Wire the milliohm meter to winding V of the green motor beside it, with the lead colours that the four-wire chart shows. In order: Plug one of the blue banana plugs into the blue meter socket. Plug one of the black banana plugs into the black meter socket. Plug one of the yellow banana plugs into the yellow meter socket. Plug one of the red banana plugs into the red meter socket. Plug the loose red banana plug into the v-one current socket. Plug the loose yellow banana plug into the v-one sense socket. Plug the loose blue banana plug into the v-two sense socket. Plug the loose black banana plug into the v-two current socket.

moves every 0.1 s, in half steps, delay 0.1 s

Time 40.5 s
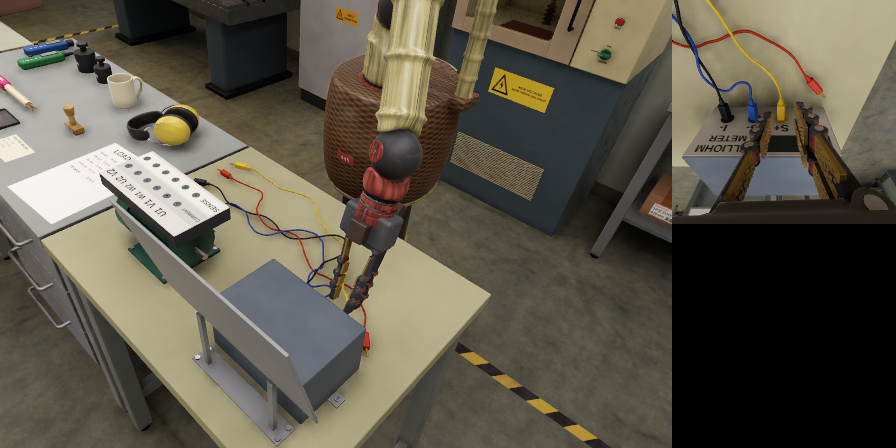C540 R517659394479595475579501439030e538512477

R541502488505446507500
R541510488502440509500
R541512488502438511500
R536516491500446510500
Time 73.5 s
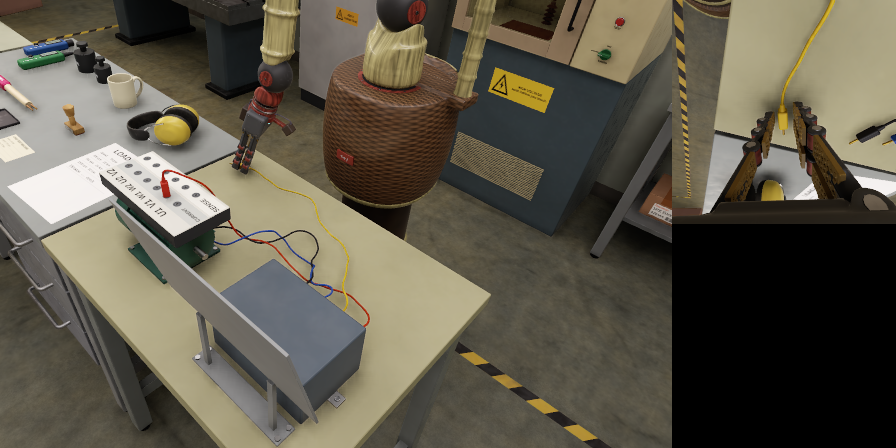C540 R450678526468594507472498404024e492511532

hold
hold
R505504507
hold
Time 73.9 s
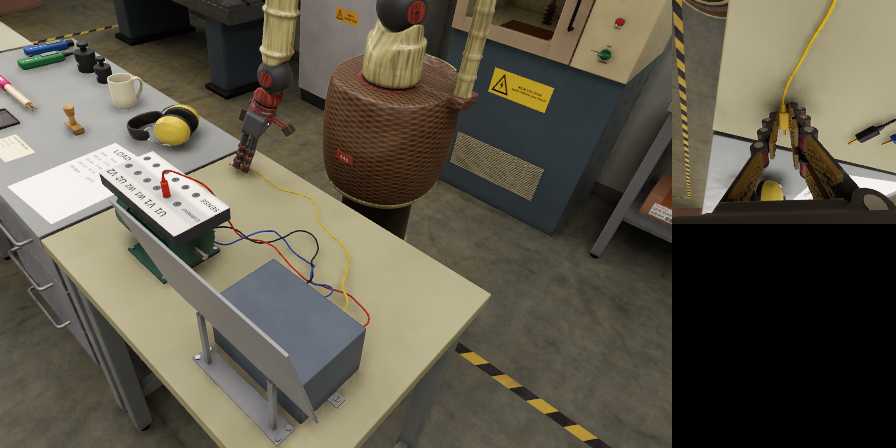C540 R450678526468594507472498404013e492511532

hold
R505486505
R502468500498500498500
R494446478487502493500e520456522
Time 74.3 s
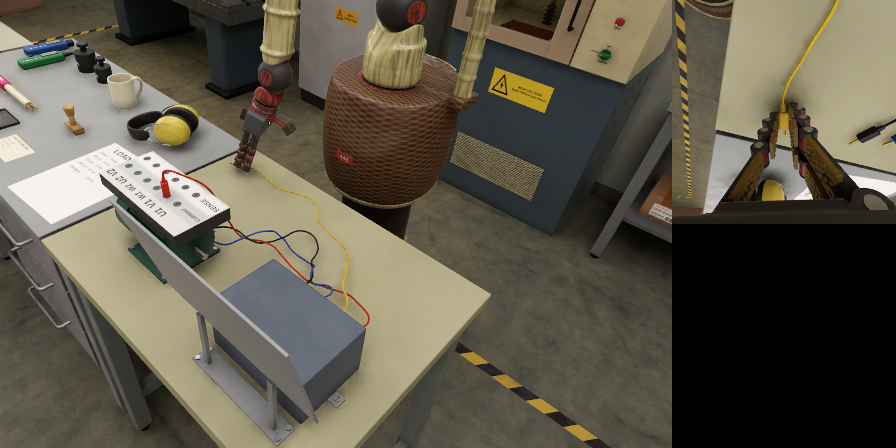C540 R451677526468594508472499404013e492510532

R492436460476506487500
R487430440465510483500
R484434429457514479500
R481436423454518476500
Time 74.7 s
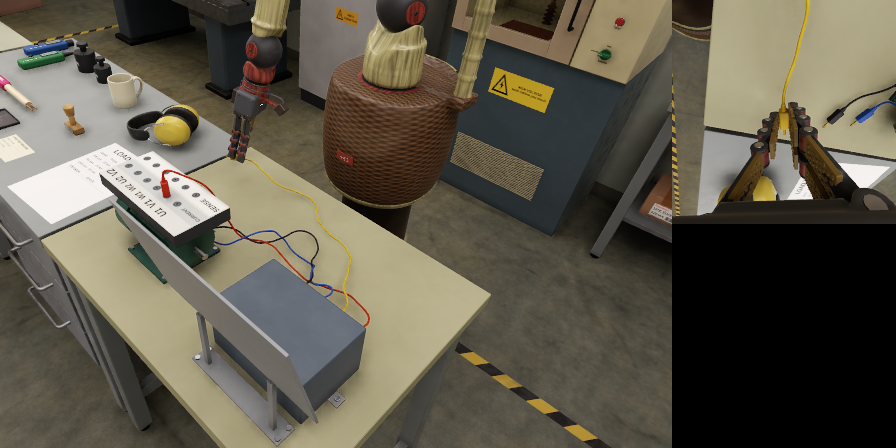C540 R448664517476597491467484407013e497500538

R483438421454520474500
R483438421454522474500
R486438420455520473500
R484438419455520469500
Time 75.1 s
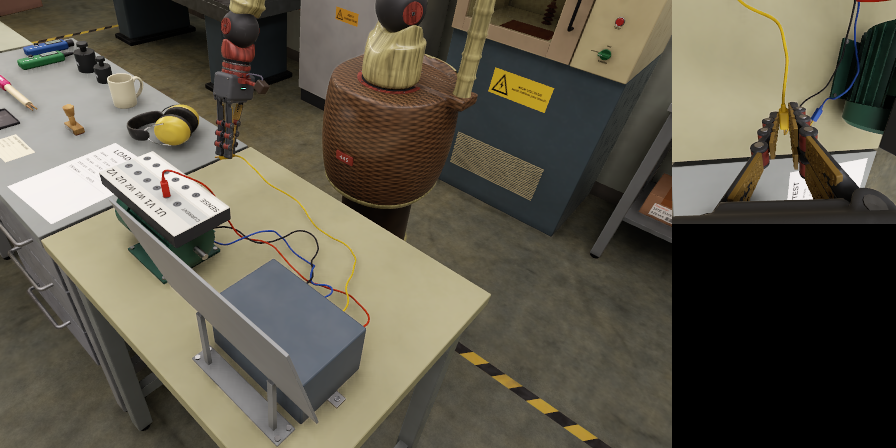C540 R444652501489593464449464422013e495494542

R485440422458520467500
R483440421460522464500
R484440419461522462500
R486440420463520460500
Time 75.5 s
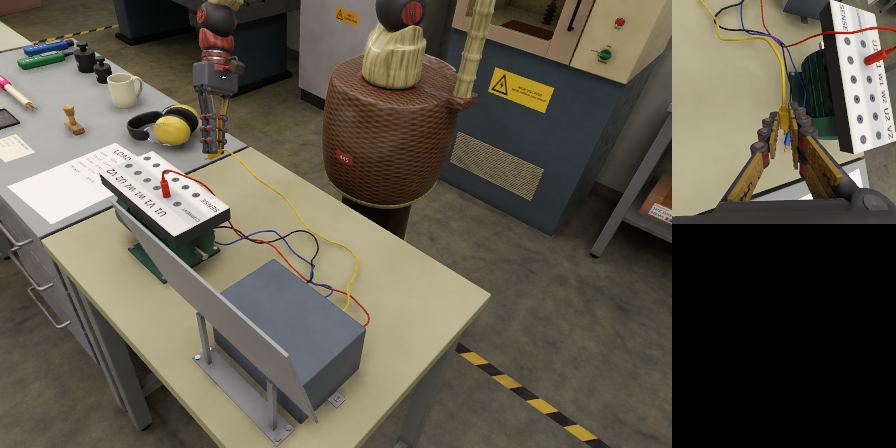C540 R441640484503580440430459442013e490494544

R485440422464518458500
R485440422466516456500
R483444421466514454500
R485448422468512455500
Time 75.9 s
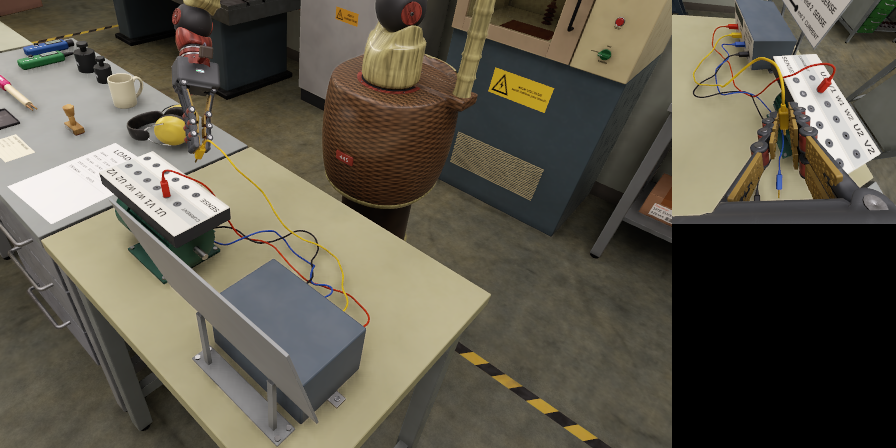C540 R437629468516561422413471460013e483499542

R487454424472510456500
R489464433476508458500
R493482444478506465500
R497508463484504476500
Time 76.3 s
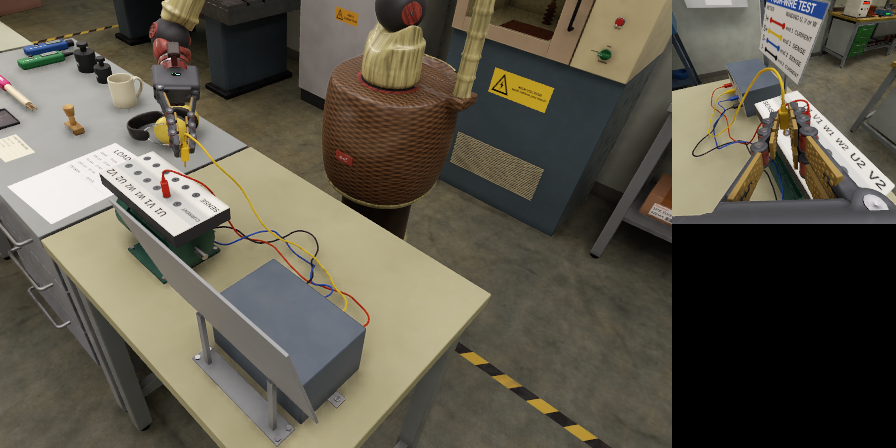C540 R434621453526540412405493469013e474507537

R502526480492502488500
R504526493497502495500
R504516499
hold
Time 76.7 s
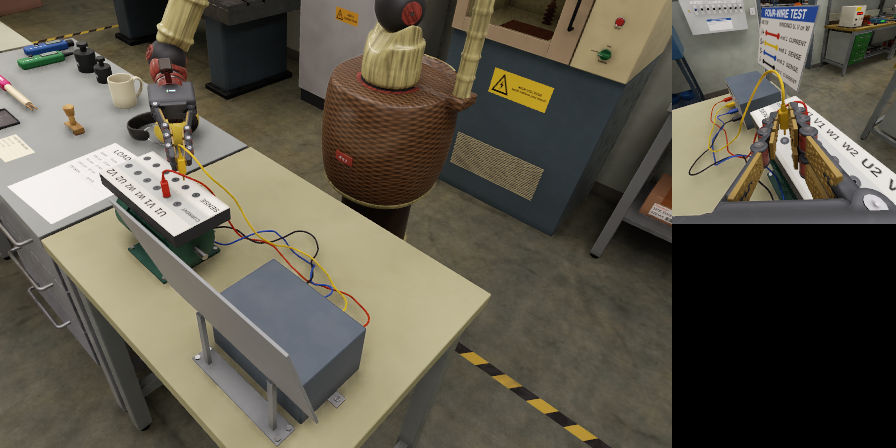C540 R433626449528532410405499470013e468515533

hold
hold
hold
hold
hold
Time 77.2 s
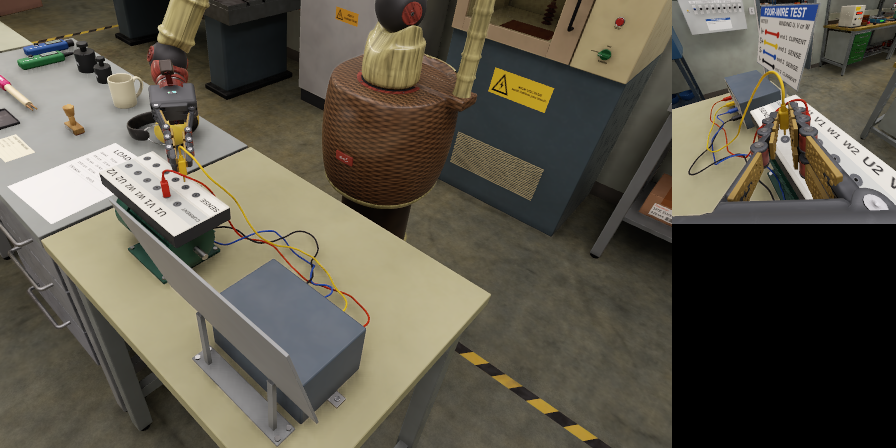C540 R433627449528533410405499470013e468516533

hold
hold
R504496499
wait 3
R504500501
R504504501
